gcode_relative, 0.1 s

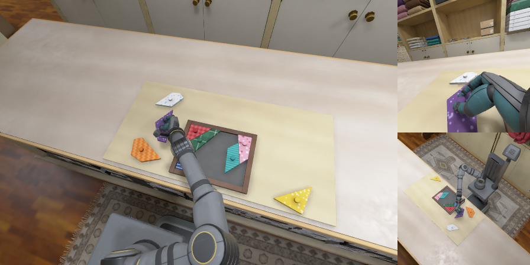R 550 113 975, 9 81 -58, 99 -11 0, 5, tips 13 25 104, 14 48 105, 5 38 53. Base. Camera 214 -198 1642, 44 20 -88, 29 -96 -7

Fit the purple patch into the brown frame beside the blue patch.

G91 G1 X-8.6 Y-21.2 Z0.2 A-0.1 B0.0 C-0.2 S0.0
